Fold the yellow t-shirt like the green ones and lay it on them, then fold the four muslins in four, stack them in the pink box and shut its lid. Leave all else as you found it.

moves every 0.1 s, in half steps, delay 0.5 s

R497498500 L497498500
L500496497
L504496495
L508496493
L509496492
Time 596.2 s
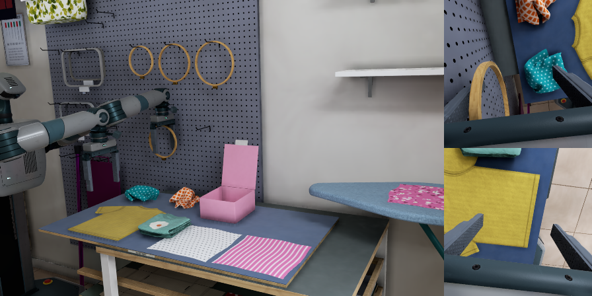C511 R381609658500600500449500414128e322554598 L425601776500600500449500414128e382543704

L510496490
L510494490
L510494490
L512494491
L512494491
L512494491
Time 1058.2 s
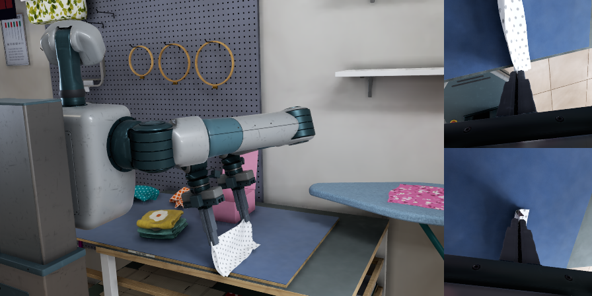C511 R515636617521597488583476450002e549542559 L487636570521597487583475450002e421570643

R466532520489500482500 L464534518489500482500
R467534518489500482500 L467534518489500482500
R468532516489500482500 L468532516489500482500
R471530516490500483500 L471530516490500483500
R472528514492498484500 L473528513492500484500
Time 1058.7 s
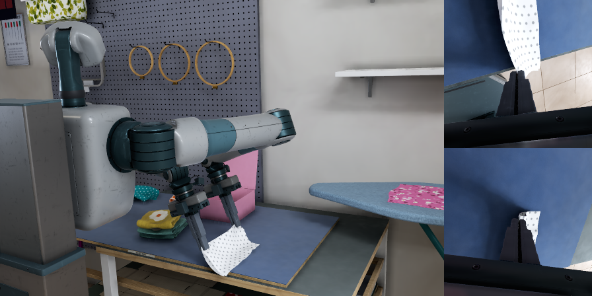C511 R507642621532593481579462452002e538545575 L480642575532593481580463452002e405579651

R476524512493498485500 L476526512492500487500
R476522512494498488500 L477524511494500488500
R480518510494500491500 L480520510494500491500
R485512507 L485512507
L492506504498500496500
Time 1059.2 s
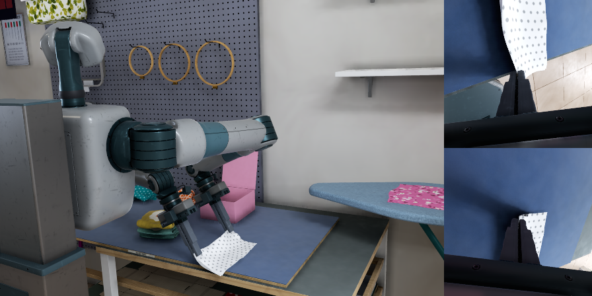C511 R501649625543587474574450455002e526551587 L474649578543587474574450455002e388588656

hold
R500500497
hold
hold
hold
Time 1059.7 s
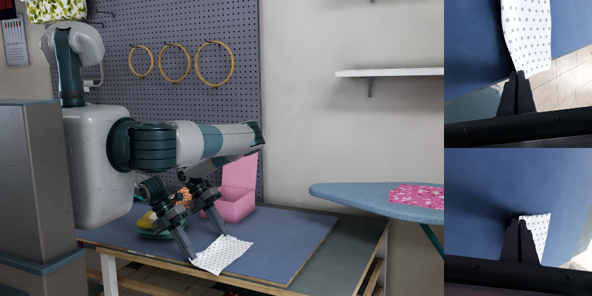C511 R497653627549582471571443458002e516556593 L470653580548583471571444457002e375594657

hold
L501500498
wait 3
R498496499500500500510 L498496499500500500510e499490504
R497494500500500500512 L497496500500500500512
R494494501 L494492501
R494492501501500498506 L494492501500500500506
R494492501 L494492501
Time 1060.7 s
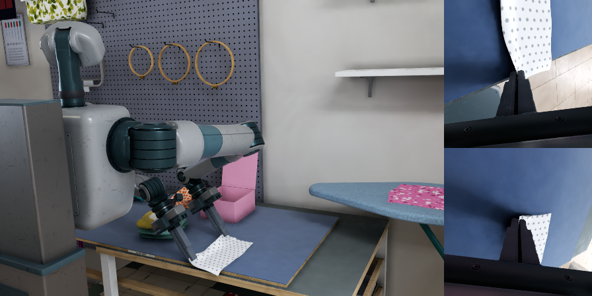C511 R497653627549582471571443458002e516556593 L470653581549582471570443458002e374594657

R496492502 L494492501
R497494500500500500500
R497496500
hold
hold
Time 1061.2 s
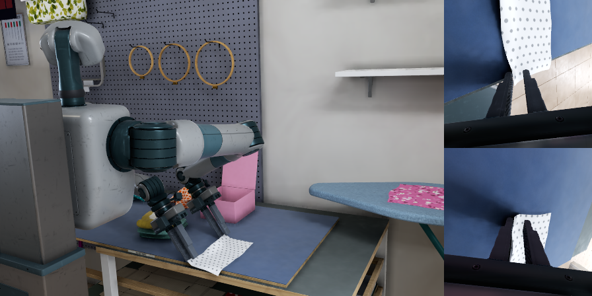C511 R496652627549582471570443458020e515556593 L469652581549582471570443458020e374593657

hold
R490498503 L492498504
R482496507 L483498510
R474494511 L475496514
R473492513 L472494514
R476488512 L476488512
R480484510 L481484509
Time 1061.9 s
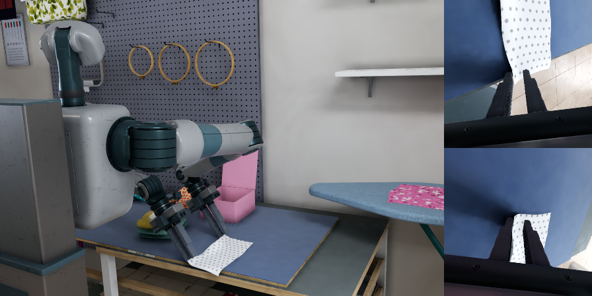C511 R496652628549582471570443458020e515556594 L469652581549582471570443458020e373593657

L488486506
hold
R498494499
hold
hold
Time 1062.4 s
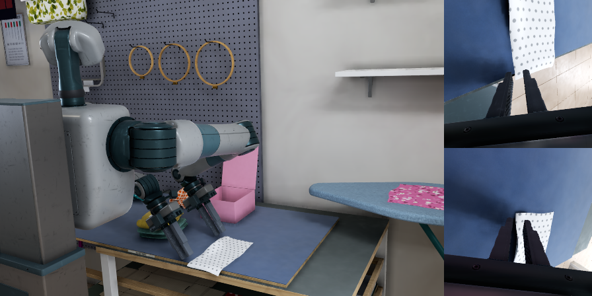C511 R492651630549582471570443458020e512556596 L465651584549582471570443458020e369592659

hold
hold
hold
hold
R501498498
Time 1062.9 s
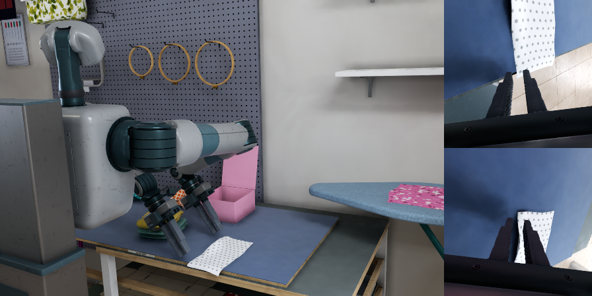C511 R490649631549582471570443458020e511555597 L463650585549582471570443458020e367590660

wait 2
R501494498 L500494497
R500484497e499482502 L500484497e502480501
R500466497e499466502 L501466498e502462501
R500446497e499448502 L501446498e500444503
R500430497e500438500 L500432497e502434504
R500428497e500436500 L500430497e502434504
R501434498e500440500 L500434497e500436503
R501438498e500442500 L500438500e499438502
R500440500e500444500 L500438500e499438502
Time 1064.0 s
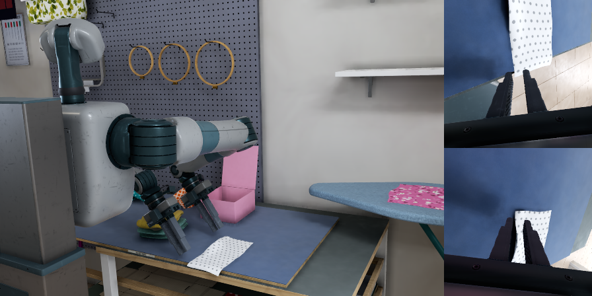C511 R491646631549582471570443458020e511553597 L464647585549582471570443458020e367588660

R498440499e499446502 L498442499e499440502
R498446499e497450500 L500448497e498446499
R500460497e496460502 L500462497e497454498
hold
hold
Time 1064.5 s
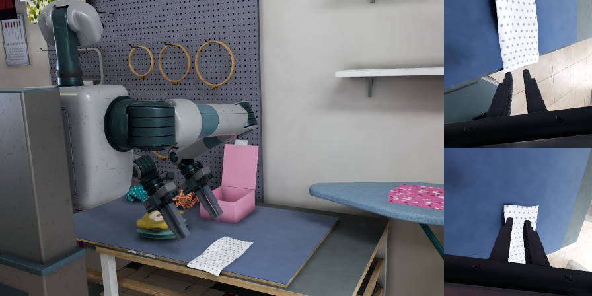C511 R491634631549582471570443458020e511541596 L464634585549582471570443458020e368576660

hold
hold
hold
hold
R502498491500496503500 L500498497506504499500
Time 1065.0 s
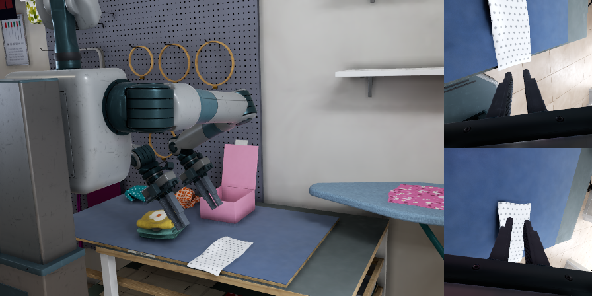C511 R491626631549582471570443458020e511532597 L464626585549582471570443458020e368567660

R503500485500490507500 L500500497510508500500
R505502479500484510500 L501500498513514499500
R506504475501480513500 L502502497514516501500
R507506470501478513500 L501502498517518500500
R507506468502478514500 L501504498520520500500
R506506465501476516500 L501506498522520501500
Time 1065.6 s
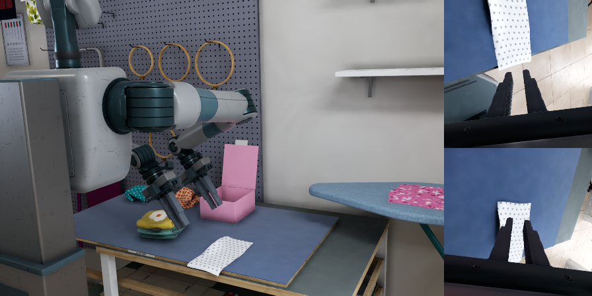C511 R491626630549582471571443458020e511531596 L463626585549582471570443457020e368566660

R506506465501474516500 L502506497524522501500
R506508462501472516500 L502506497524522501500
R505508459500470517500 L502508497524524501500
R506510458501470518500 L501510498526526502500
R505510456500468520500e552492454 L502510497527528500500e552468496
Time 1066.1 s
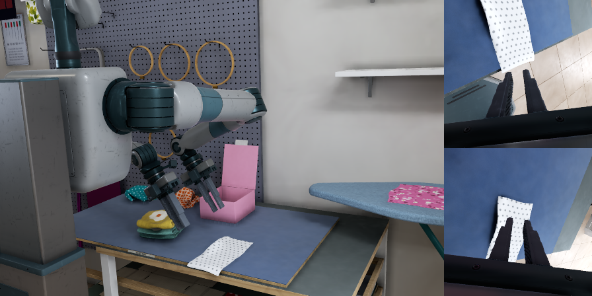C511 R492627626545586478580450468020e518530592 L464627585546585475564449443020e372563660

R504510454500466520500 L502512497529528501500
R503510452500466520500 L502512497529528501500
R504510451501466518500 L502512497529528501500
R504510451503464517500 L502512497530530500500
R505512449502462514500 L505512496530530500500
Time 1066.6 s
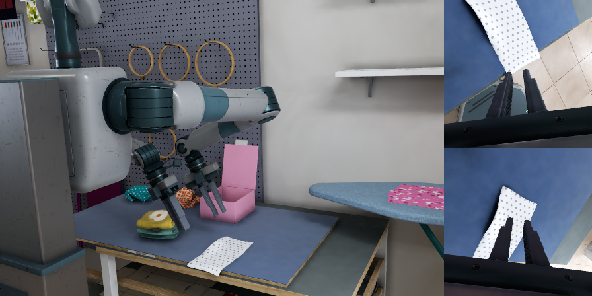C511 R493629619539591487590460485020e528529584 L464629584542589482554460426020e381559660

R506512448504460511500 L502514497530530503503
R509512447505460506500 L504516495529532504500
R509510447506458505500 L502516497528532506500
R509510447508458503500e534500448 L502518494527534507500
R506510448508458503500e536498444 L502520494527532507503
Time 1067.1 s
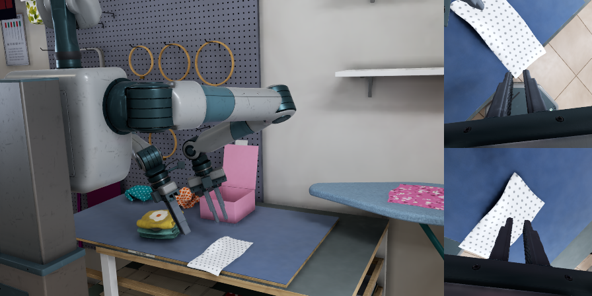C511 R495631610529596495596471506020e538528574 L465631584539592492538476411020e391554658

R506512448508460503500 L502520494527532507500
R504512448506460505500e538516428 L500522493527532507500e564474467
R500514446506460505500e539532417 L500522493526532509500e563474465
R498514446506460505500e538544408 L502524491526532509504
R493514445508460503500e534538413 L502524491526530509500
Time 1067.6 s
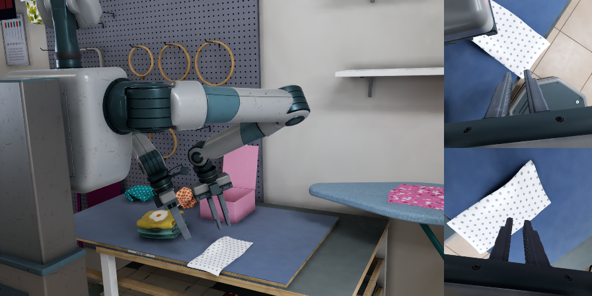C511 R497634600525597507592475531020e546528563 L466635583535594501518494402026e402550654

R490516450508462503500e530538415 L502524491526530509500
R484516451508462503500e523544415 L502524491524530508500
R481520451508464503506e518548414 L500524493524528508503e535512466
R478522452508468499500e512550427 L502524491522528507500e521532471
R477526451511472496506e506556435 L502524491521526505500e506548475
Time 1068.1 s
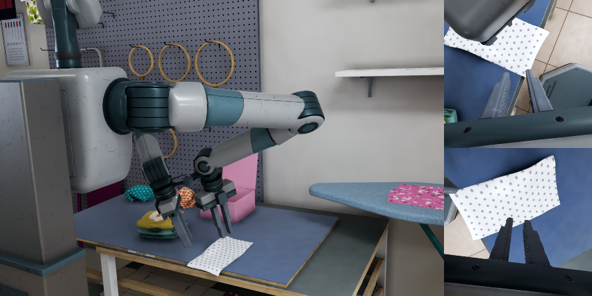C511 R498637590518597517581475554020e553532550 L467639582531594511497512401030e414546648

R474530451513474492500e499562444 L502522491521526505500e502554477
R472532450514476491505e494568441 L502522491519524504500e498556479
R471534451513478492500e490574436 L502520491518522506500e499550477
R470534453513480492504e488574432 L500520493516520505503e501542478
R472534457510482493500e487564441 L500518493515518503500e503534480
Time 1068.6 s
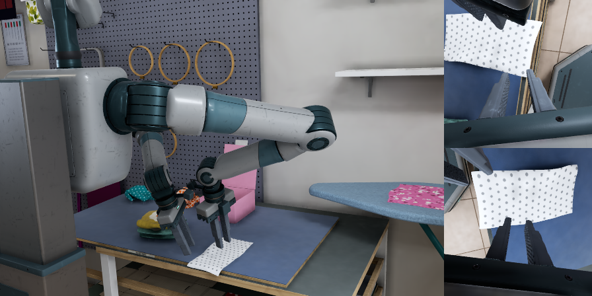C511 R495641580512596526566473570033e558540534 L468644580529594520477527406033e423546641

R474530461510484493500e488550456 L500516493513516502500e501530481
R481520471 L501510496e502518487
L500504497506506502500e502512491
hold
R497500498
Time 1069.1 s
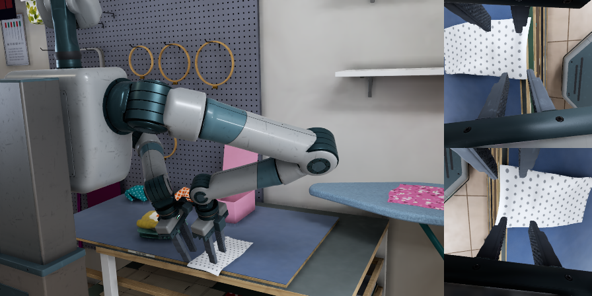C511 R490647571512593535553464577041e557554522 L468649579529592527462537415036e424556636

hold
hold
hold
hold
hold
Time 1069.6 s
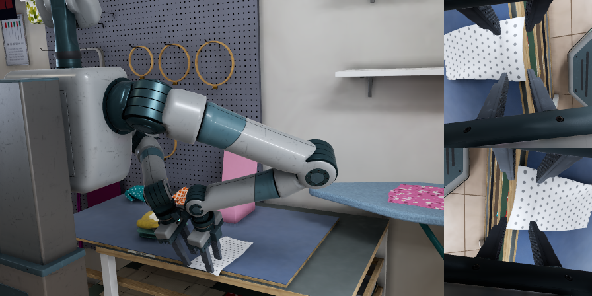C511 R488651567512591540548460578041e555560517 L469651578529591529456540420036e424560634

hold
R496500502 L496498499
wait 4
R498508499 L497510500e490514503
R498518499501498498500 L497520500e482528501
R498526499 L498530503e474540501
R498528499 L497530500e474542498
R498522499 L497522500
hold
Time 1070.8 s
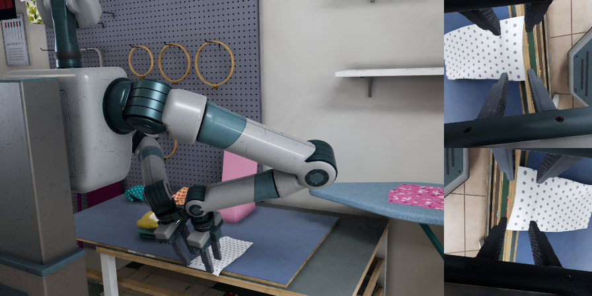C511 R487651567512591540548460578041e555561517 L468651578529591530456540420036e424560634

L499504502
hold
hold
hold
hold
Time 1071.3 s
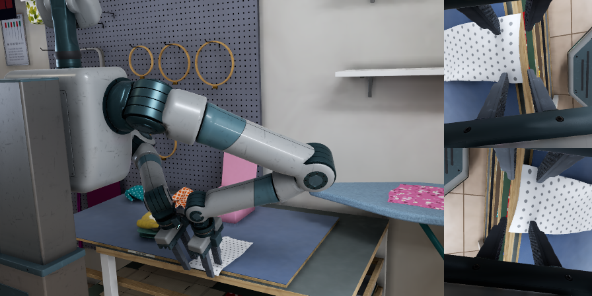C511 R488656567512591540547459578041e554563517 L468655578529591529456540420036e420566633

hold
L498500499
R497500500 L498502499
hold
L500502500
hold
L499502502
hold
R500500500 L499502502
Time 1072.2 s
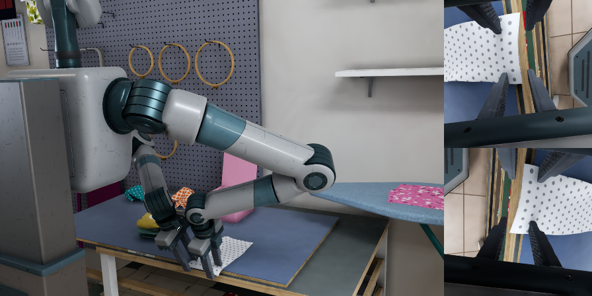C511 R488656567512591540547459578041e554563517 L468656579529591530456540420036e420567633

hold
hold
L498500499
R497498500
hold
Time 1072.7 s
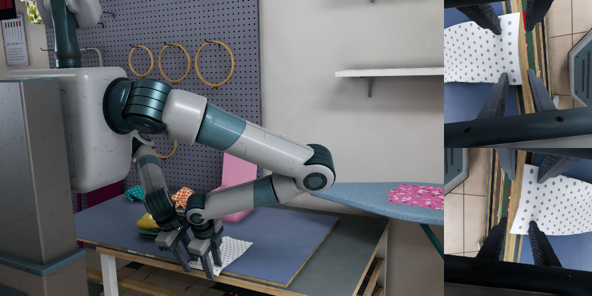C511 R488657567512591540547459578041e554563517 L469657579529591530456540420036e420567633

hold
hold
L498500499
R498500499
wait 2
L499502502
R497500500 L499500502498500499500
hold
R499498502500500500495 L499500502498500499496
R500498503
R502496504500500500496 L500500503500500500493
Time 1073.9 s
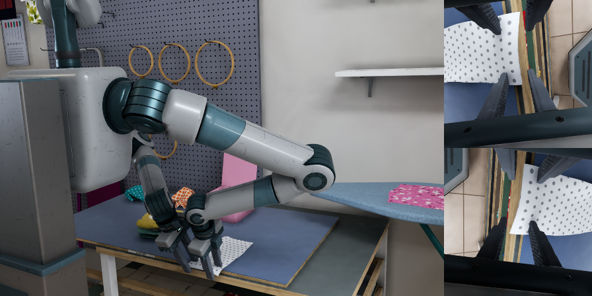C511 R488657567512591540547459578041e554563517 L469657579529591530456541420036e420568633

L500500503
R502498504500500500495 L499500502500500500496
R501496506 L499498502
R501498506500500500495 L499500502497500500494
R501496506 L500500503
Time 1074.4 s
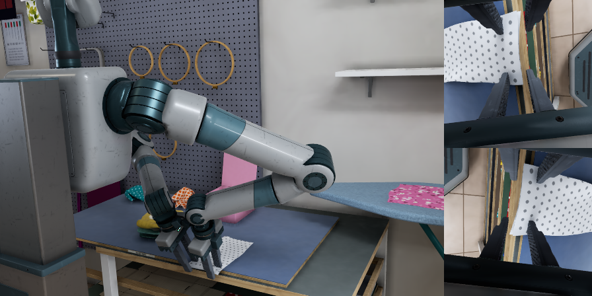C511 R488657567512591540547459578032e554563517 L469657580530591530457541420028e419568633

R501498506500500500495 L499500504497500500495
R501498506 L499498504
R502498504500500500495 L501500506500500500494
R502496504 L502498507
R502498507500500500493 L503498510500500500494
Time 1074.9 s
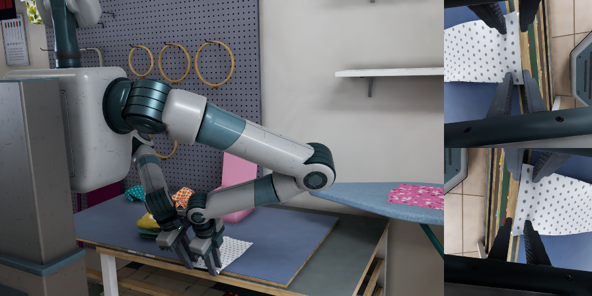C511 R488657568512591540547459578023e554563517 L469657580530590530457541420020e420567634

R504496511500500500493 L503496512500500500494
R506498509 L503498510
R505498506
R503498502
hold
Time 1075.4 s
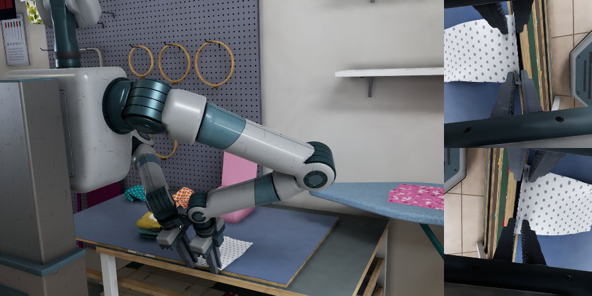C511 R489656570512590541547458578007e554562517 L470656581530591530457541420005e419567634

hold
hold
hold
hold
hold
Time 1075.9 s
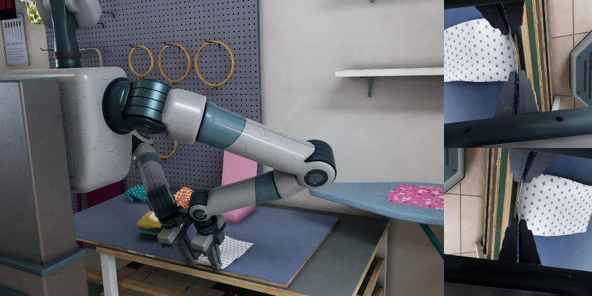C511 R489655571512591541547459578004e555561518 L470656581530591529456540419005e419566635

R500498500 L498498506
L498496506
R500496500
L499496502
R500498497498500499495
hold
L497498500
hold
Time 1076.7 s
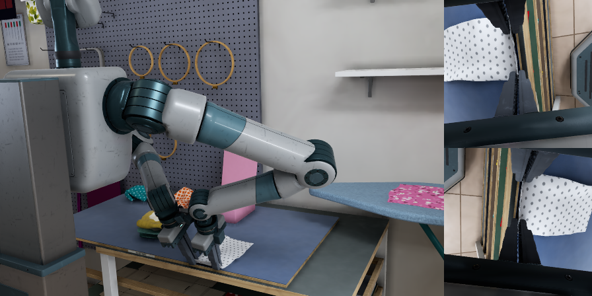C511 R490655571512591541547459578004e555561518 L470655582530591529456540419004e419566635

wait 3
R500492503 L500490503
R502482507497502500500 L502480507499500502500
R506474512494502501500 L506472512498500503500
R508468516 L508466513496500502495
R510464520495500504500 L510464517495500504500
R511462523495500504500 L510462520
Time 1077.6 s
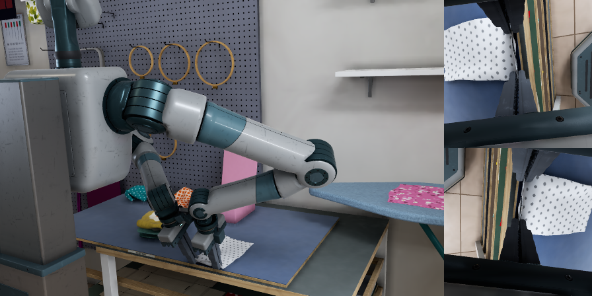C511 R490654571512591540547459578002e555560518 L470655582530591529457540419003e419565635

R512460524495500504500 L512460521495500504500
R514460525 L513460522
R515458526494500501500 L515458526495500504500
R516456529495500504500e513446517 L514458528495500504500
R515454531493500502500e513446519 L516454532495500504500
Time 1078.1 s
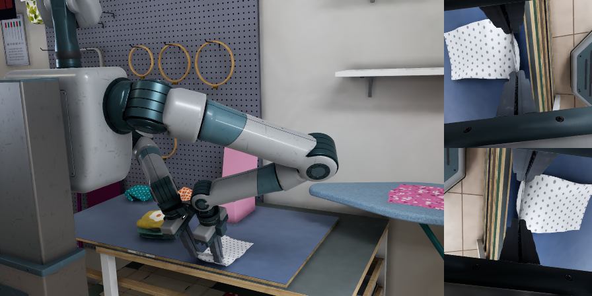C511 R491649574511592538548462579002e556557519 L472650585528592527456538419002e418562638

R516454532493500502500e513446517 L518454533495500504500
R518452533493500502500e512446514 L520452534493500502500
R518450533493498502500e509444512 L520452534493500502500e490450527
R520448534495500504500e510440510 L520448534493500502500
R518446536495500504500e508444509 L520446534495502504500
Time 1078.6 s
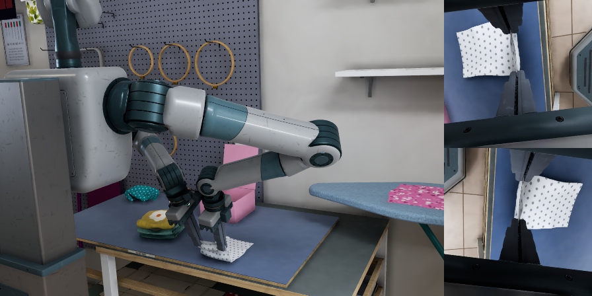C511 R495642579509593535548466580002e559548521 L475642590526593524455534417002e417555643

R518446536495500504500e507442510 L518444536495500504500
R517444537495500504500e503448512 L517444537
R516444539495500504500e503448512 L518442540496500502500
R515442541495500504500e501448516 L516442542496502502500
R514440542 L515440543496500502500
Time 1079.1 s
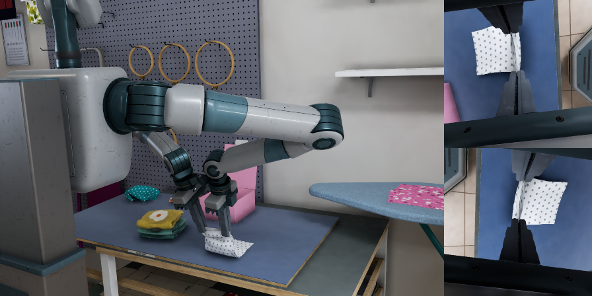C511 R499633585507595531549470582002e561538524 L479633596524595520454530416002e415546648

R514438545494498501500 L514440545495500504500
R514438545494500501500 L512440544495500504500
R511438546493500502500 L511440546495500504500
R511438546495500504500 L511438546494500501500
R510438547495500504500 L511438546496500502500
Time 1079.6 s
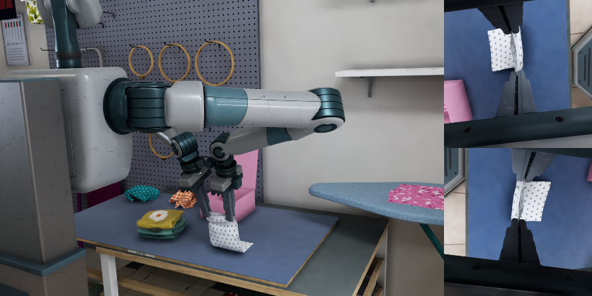C511 R502622593504596527549474583002e561528526 L483622604522596517453526416002e413536652

R510438547 L510438547496500502500
R507438548496500502500 L507438548496500502500
R504438548 L506436549496500502500
R500436550e487456535 L500436550
R496436552497500500500 L498436553497500500500
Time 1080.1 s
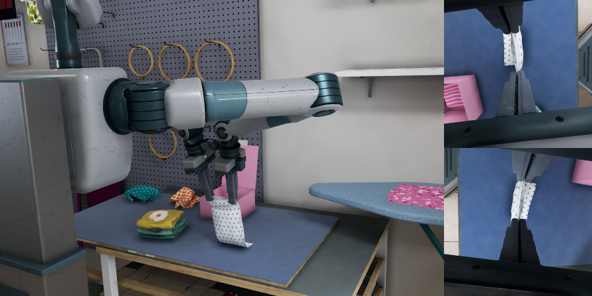C511 R505611602503597524550478584002e561518530 L486611613520597514453522415002e409528656

R495436554 L496436552497502500500
R492438554496500502500 L492438554496500502500
R494438555 L494438555
R491440556498498503500 L491440556498500503500
R491442556 L491444556
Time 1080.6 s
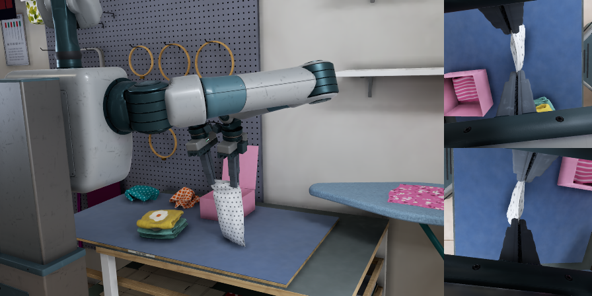C511 R507599611501598522550481584002e559510535 L487599622519598512452519414002e404520659

R490446557499500502500 L491446556
R492450558497500500500 L492450558497500500500
R492452561 L492452561497500500500
R491452563e472476549 L491452563e475478507
R491452563e469476549 L491452563e478476506
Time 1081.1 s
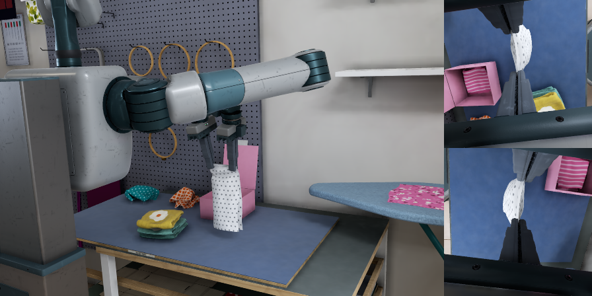C511 R506588622500598520550483585002e556503542 L487588633518598509452517414002e398514662

R491454563500500500500e469478549 L491454563e479476505
R491454563 L491456563
R491458563 L491458563499500502500
R493464564 L491464566
R493470564499500502500 L493468564
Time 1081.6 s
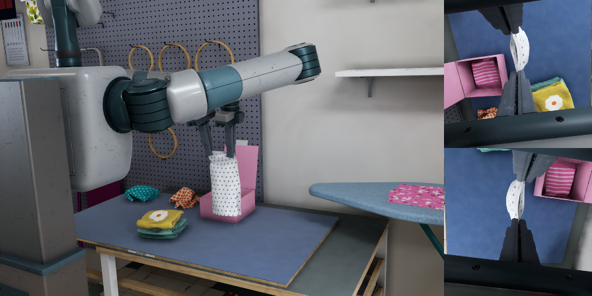C511 R505579634499598518550485585002e551498551 L485579645517598508452515414002e393509663

R494476562 L494474562
R492482561 L492480561
R495488558 L493488560
R495492558 L495492558
R497494555e464506548 L497496558
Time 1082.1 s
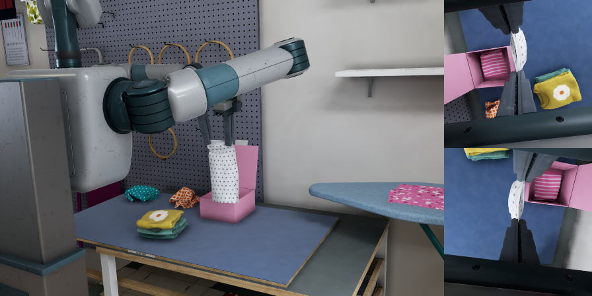C511 R503571646499598518550485585002e546494559 L484571657516598507452514414002e389505664

R498496556e463506547 L498496556
R500498554 L498498553
R501498553 L499498552
R499498549 L499498549
R500498547 L500498547
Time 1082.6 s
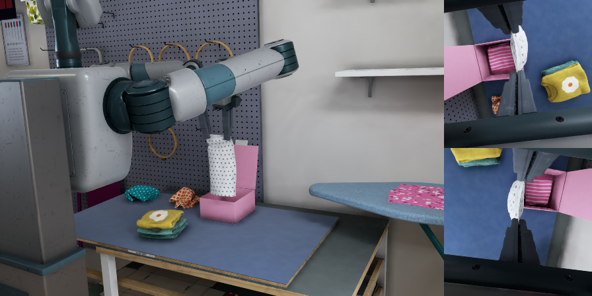C511 R502568658498599517550486586002e540495568 L483568669516598507451514414002e387504665

R500498544 L501498546e516502495
R501498543 L501498543
R500498540 L500498540
R500498534 L501498536
R501498523 L499498524
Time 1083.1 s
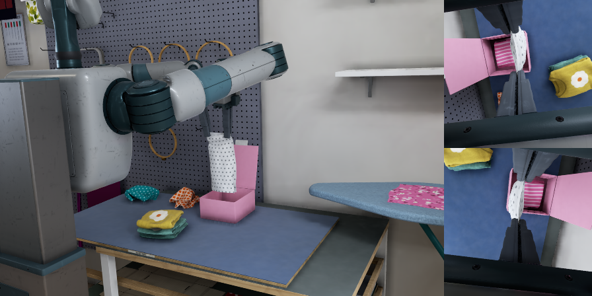C511 R503568669498599517550486586002e533496576 L483568680516598507452514414002e388506665

hold
hold
hold
hold
R498498499
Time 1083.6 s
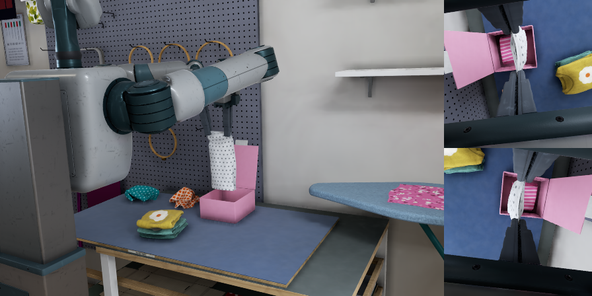C511 R503568677498599517550486586002e527498582 L484568688516598507452514414002e389506664

hold
hold
hold
hold
hold
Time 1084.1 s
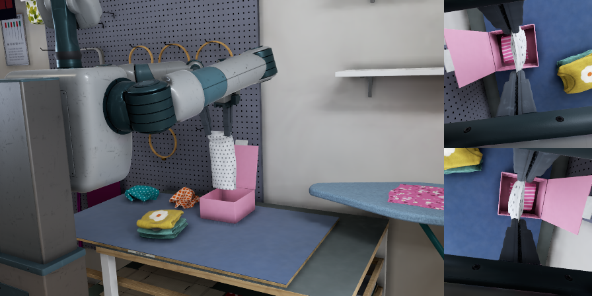C511 R503568678498598517550486586002e526498584 L484568689516598507452514414002e390506664

hold
hold
hold
hold
hold
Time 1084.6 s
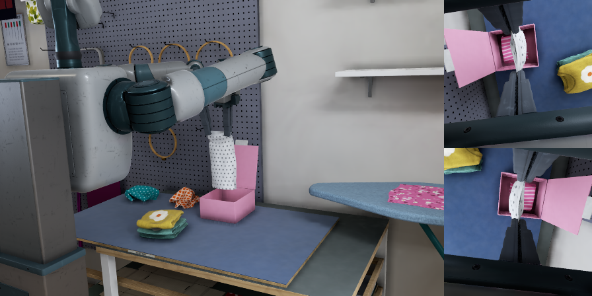C511 R503568678498598517550486586002e526498584 L484568689516598507452514414002e390506664

hold
L500500497
R500508497e492512507 L500508497e510514497
R500524497e492528507 L500524497e510530497
R500544497e492548507 L498542499e510548497
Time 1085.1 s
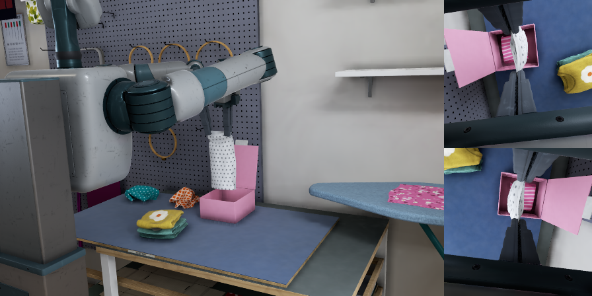C511 R503568678498598517550486586002e526498584 L484568689516598507452514414002e390506664

R498560499e494564508 L498560499e508564499
R498570499e494572508 L498570499e508570499
R498568496e494572508 L497568498e508572499
R498564496e495572506 L497564498e507570498
R498562496e495570506 L497562498e507570498
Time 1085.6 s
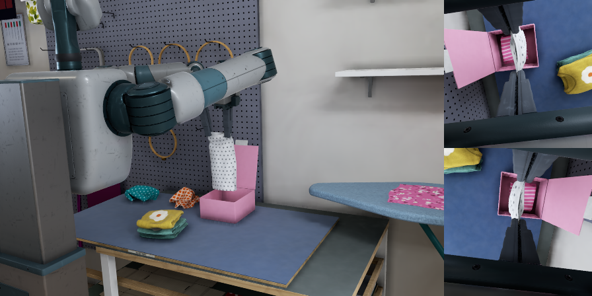C511 R503570678498598517550486586002e526499584 L484570689516598507452514414002e390507664

R500556497e494568508 L498556496e510566497
R500546497e492560507 L500546497e510558497
hold
hold
hold
